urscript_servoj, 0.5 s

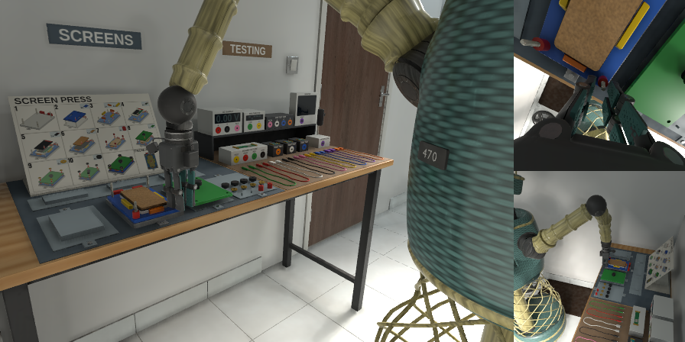R joints 141 32 2 123 -63 -29 79, 589 -361 41, 0 0 -100, -64 -77 0, 23. Torso joints 620. Base. Camera 487 412 349, -10 -95 -29, -99 10 3
servoj([2.4631, 0.5575, 0.0358, 2.1434, -1.0964, -0.5058, 1.3851])
rq_move(202)
set_torso([0.620])
set_base([0.000, 0.000, 0.0000])

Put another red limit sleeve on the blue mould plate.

servoj([2.6152, 0.6779, -0.0210, 2.2144, -1.1601, -0.6165, 1.1256])
set_torso([0.621])
